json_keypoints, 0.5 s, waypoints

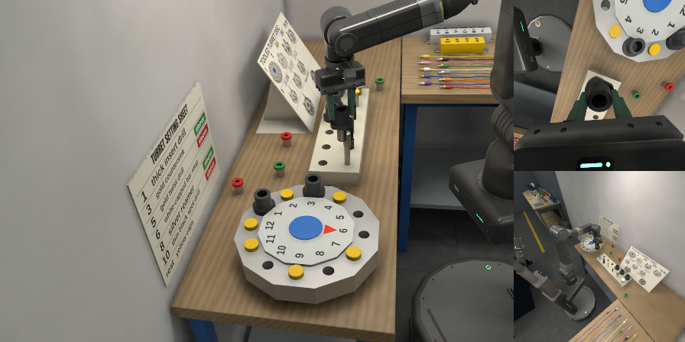R 488 -114 247, 0 0 -100, 100 7 0, 41. Base. Camera 781 919 895, -5 -80 -60, -98 16 -13
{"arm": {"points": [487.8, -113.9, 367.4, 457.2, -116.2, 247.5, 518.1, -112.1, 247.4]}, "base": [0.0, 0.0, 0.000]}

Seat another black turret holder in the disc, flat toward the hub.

{"arm": {"points": [499.4, 3.6, 335.2, 479.3, 14.6, 215.2, 519.3, -8.2, 215.2]}, "base": [0.1, 0.0, 0.000]}
